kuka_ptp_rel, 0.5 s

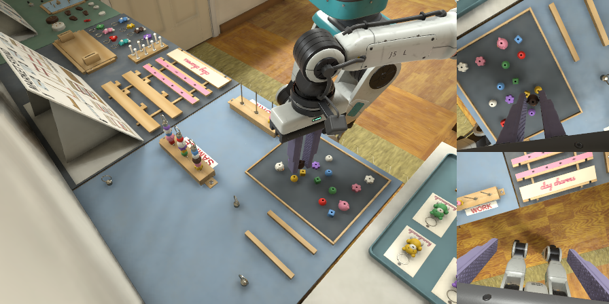R joints 105 0 -78 88 104 -102 90, 367 69 262, 0 0 -100, 0 -100 0, 128. L joints 46 75 -46 88 79 -90 103, 427 511 53, 0 1 -100, 100 7 0, 23. Torso joints 345. Base. Camera 649 843 565, -13 -63 -77, -95 30 -8

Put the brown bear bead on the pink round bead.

L: PTP_REL {A1 5.73, A2 -5.65, A3 0.46, A4 13.52, A5 -0.21, A6 -9.47, A7 -23.16}
L: GRIP(17.6)
